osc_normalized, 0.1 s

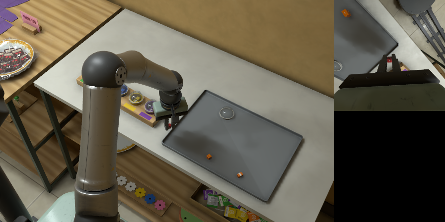R 506 80 73, 0 0 -100, -75 67 0, 13. Base. Camera -213 -367 1181, 54 34 -77, 55 -84 1

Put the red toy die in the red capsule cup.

[0.023, 0.127, 0.054, 0.002, -0.002, -0.067, 0.85, 0.000, 0.000, 0.000]
